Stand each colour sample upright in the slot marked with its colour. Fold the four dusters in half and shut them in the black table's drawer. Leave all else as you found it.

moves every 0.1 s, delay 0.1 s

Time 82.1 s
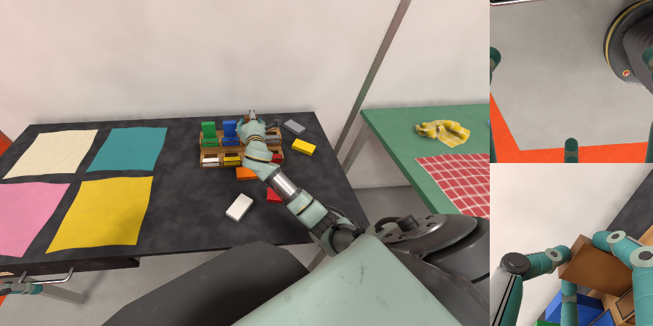C549 R508622412494512599502599488036t500491646i531515650m469515649e558631304 L376625263500600500588500548142t500582647i571459647m429459647e361551195 E472549

hold
hold
hold
hold
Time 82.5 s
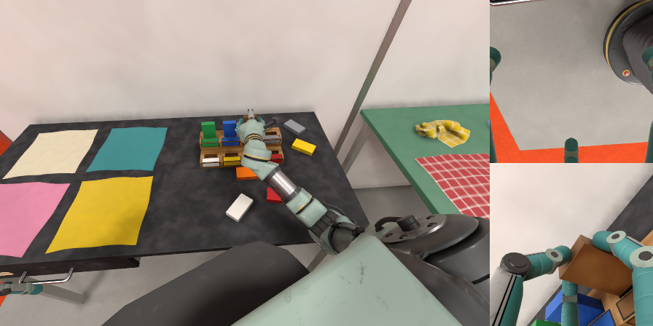C549 R507621412495512599506599488036t500491645i531516650m469515649e558631304 L376625262500600500588500548142t500582647i571459647m429459647e361551195 E472549

hold
R501499500499500499500
hold
R500500500
R500501499
hold
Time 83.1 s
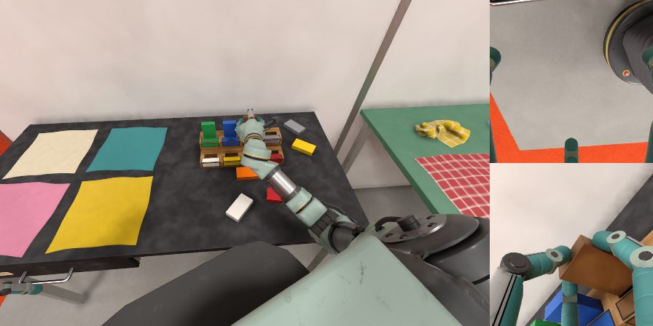C549 R507621412495513599507599487036t500491645i531516650m469515649e558631305 L376625262500600500588500548142t500582647i571459647m429459647e361551195 E472549

R500501499500500501500
R501502499
R502503500500500502500
R504504500500500503500
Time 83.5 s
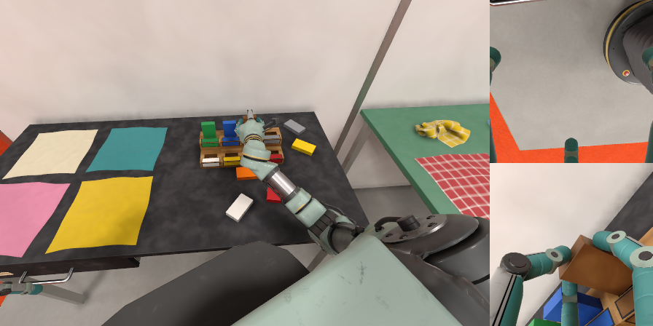C549 R507622412495513599507599487036t500491645i531516650m469515649e557631305 L376625262500600500588500548142t500582647i571459647m429459647e361551195 E472549

hold
hold
hold
hold
R503501499499500502500
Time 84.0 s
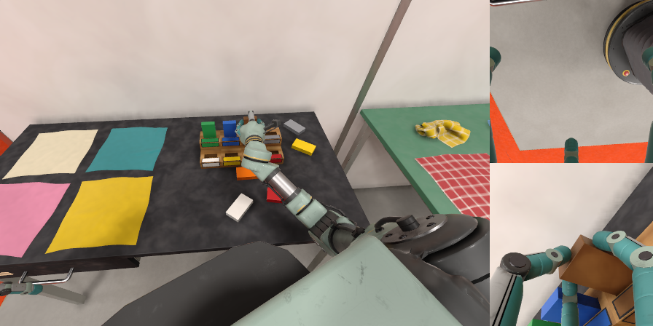C549 R507623412495513599504599487036t500491645i531516650m469515649e558631304 L376625262500600500588500548142t500582647i571459647m429459647e361551195 E472549

R503503499
R504505500500500503500
R503506500500500502500
R502506500500500502500
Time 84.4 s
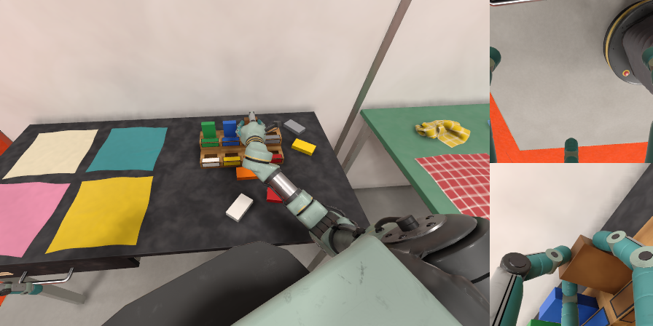C549 R508625412494514599502599486036t500491645i531516650m469515649e558631304 L376625262500600500588500548142t500582647i571459647m429459647e361551195 E472549

R502505499
R501504499
R501503499
hold
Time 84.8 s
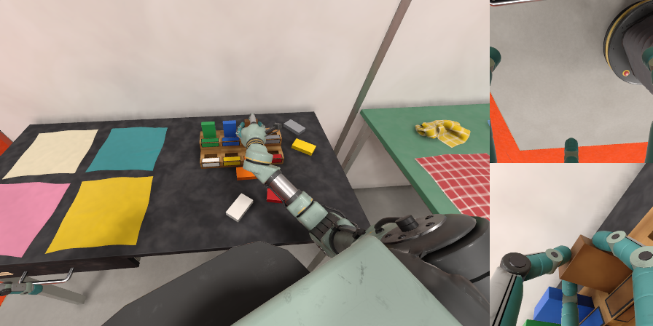C549 R508627412494514599501599486036t500491645i531516650m469515649e558632303 L376625262500600500588500548142t500582647i571459647m429459647e361551195 E472549

hold
hold
Rt500491500i509505500m490506500
Rt500491498i513507500m487507500
Ri514508500m487507500
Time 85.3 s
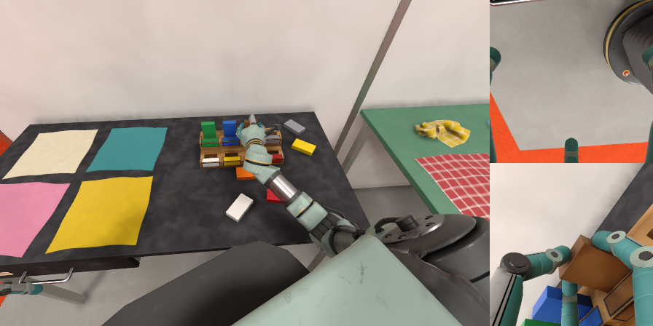C549 R508627412494514599501599486037t500490645i531516650m469516649e558632303 L376625262500600500588500548142t500582647i571459647m429459647e361551195 E472549

Rt500495501i510506499m490506499
Rt500498502i501502498m498502498
Rm502501499
Rt500500501i497500498m503500499
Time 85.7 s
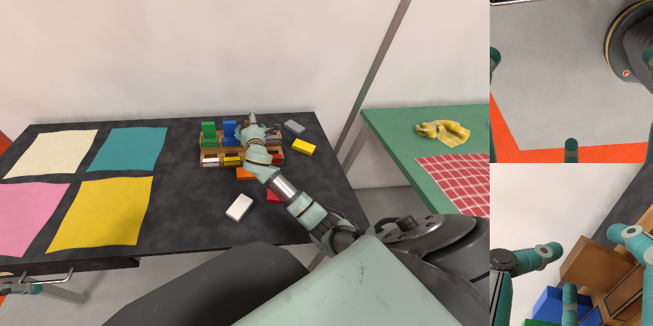C549 R508627412494514599501599486063t500481645i544523649m456524648e558632303 L376625262500600500588500548142t500582647i571459647m429459647e361551195 E472549

Rt500500501m502500499
hold
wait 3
Re507494508
Re516488516
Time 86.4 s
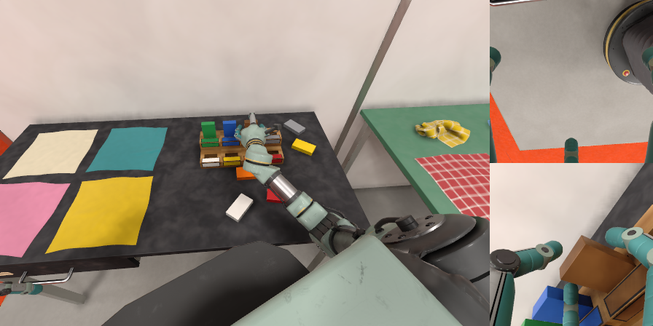C549 R508627412494514599501599486059t500481647i541523647m459523647e558632303 L376625262500600500588500548142t500582647i571459647m429459647e361551195 E472549

Re523482523
Re524479526
Re523476527
Re521475527
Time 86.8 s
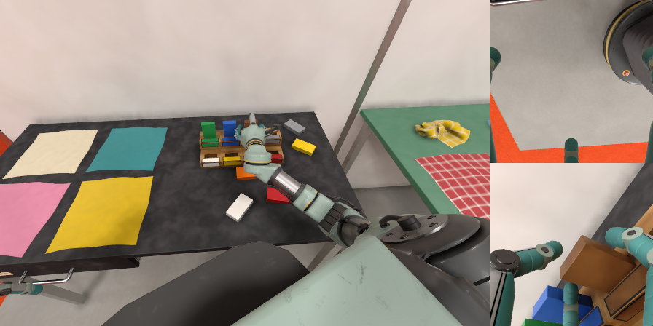C549 R508627412494514599501599486059t500481647i541523647m459523647e564627308 L376625262500600500588500548142t500582647i571459647m429459647e361551195 E472549

Re519473527
Re516473526
Re513472526
Re511472525
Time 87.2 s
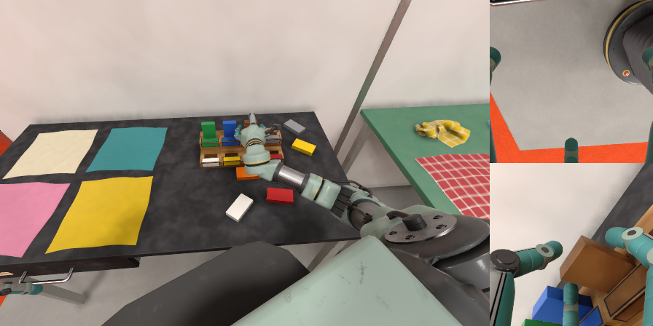C549 R508627412494514599501599486059t500481647i541523647m459523647e571619316 L376625262500600500588500548142t500582647i571459647m429459647e361551195 E472549

Re508471525
Re506471524
Re504471523
Re502471523
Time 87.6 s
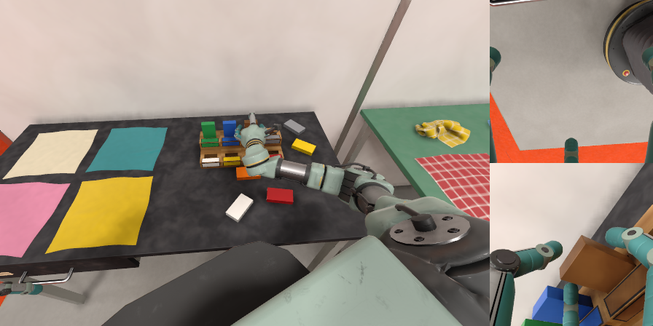C549 R508627412494514599501599486059t500481647i541523647m459523647e575610324 L376625262500600500588500548142t500582647i571459647m429459647e361551195 E472549

Re500471522
Re498471521
Re496471520
Re494471519
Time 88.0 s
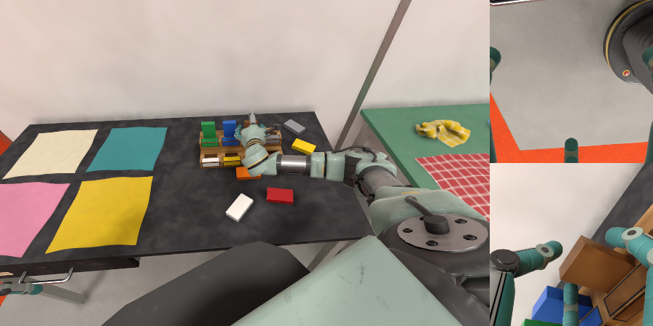C549 R508627412494514599501599486059t500481647i541523647m459523647e576601331 L376625262500600500588500548142t500582647i571459647m429459647e361551195 E472549

Re493472518
Re491472518
Re489472517
Re487472517
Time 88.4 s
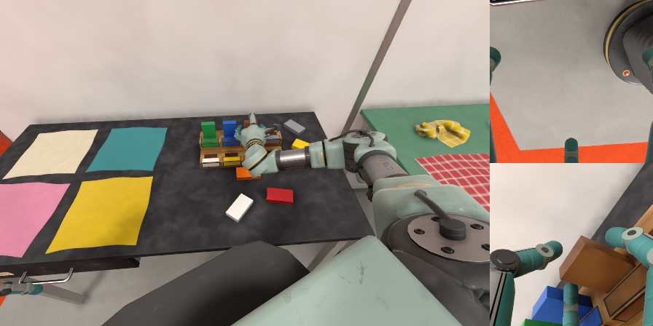C549 R508627412494514599501599486059t500481647i541523647m459523647e574591337 L376625262500600500588500548142t500582647i571459647m429459647e361551195 E472549

Re486472516
R501498495e488479512
R502498488e495488506
R503496478 L501498499
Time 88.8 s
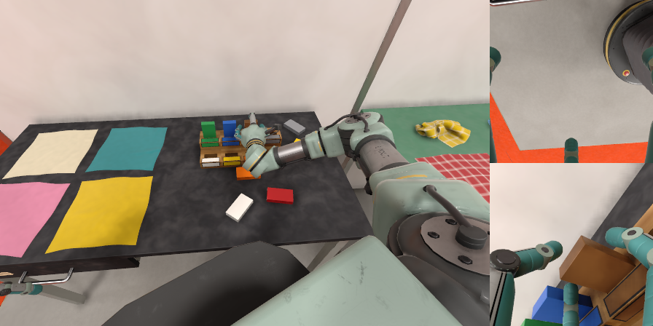C549 R508627412494514599501599486059t500481647i541523647m459523647e571582342 L376625262500600500588500548142t500582647i571459647m429459647e361551194 E472549

R504494468
R503490461497501501500
R502486457492503502500
R500482456486505504500
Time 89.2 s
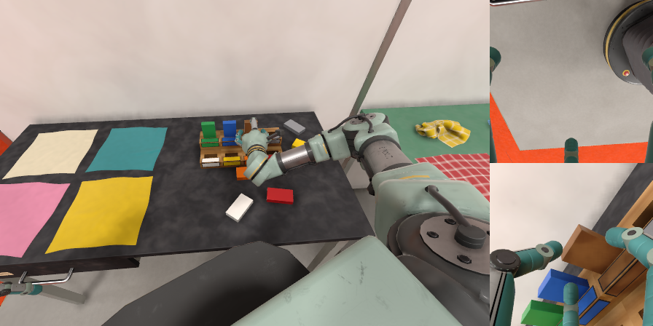C549 R509625402494515599500599485059t500481647i541523647m459523647e573582341 L376625262500600500588500548142t500582647i571459647m429459647e361551194 E472549

R499480455482507505500
R498482459479508506500e500500500
R498487465478508506500e495500501
R497491473478508506500e492498503
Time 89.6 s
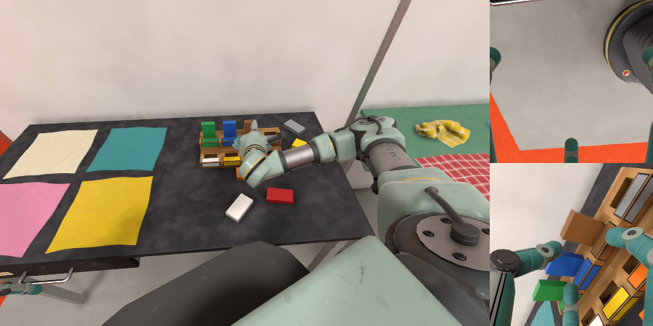C549 R508620388500535594493594465059t500481647i541523647m459523647e576583340 L376625262500600500588500548142t500582647i571459647m429459647e361551195 E472549

R497495477479508506500e490498504
R496496480479508506500e489491507
R497497481478508506500
R497496482478508506500
